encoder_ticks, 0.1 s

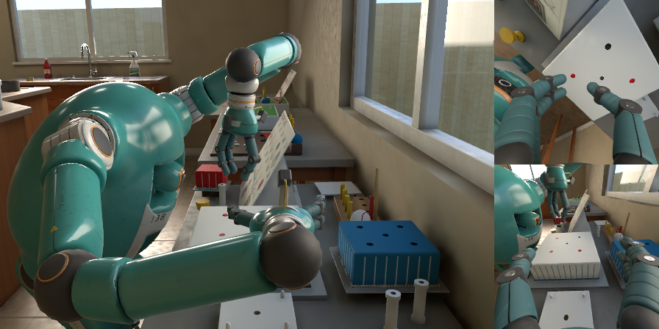R joints 58 66 -4 79 147 -100 16, 475 -262 211, -28 95 -14, 96 28 0, 126, tips 0 -73 145, 12 72 146, -12 71 147. L joints 145 42 -82 113 -57 85 69, 332 -21 203, -9 5 -99, 86 -50 -11, 30, tips 0 24 145, 12 -23 147, -12 -23 147. Torso joints 339. Base. Camera 623 -940 474, -27 93 -26, 96 28 -2
2705,2798,1999,2948,3723,905,2225,126,0,-73,145,12,72,146,-12,71,147,3703,2531,1116,3334,1398,3014,2838,30,0,24,145,12,-23,147,-12,-23,147,339,0,0,2048

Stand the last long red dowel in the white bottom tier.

2706,2798,1999,2948,3722,905,2225,126,0,-73,145,12,71,146,-12,72,146,3712,2550,1107,3233,1408,3061,2837,30,0,24,145,12,-24,147,-12,-23,147,339,0,0,2048
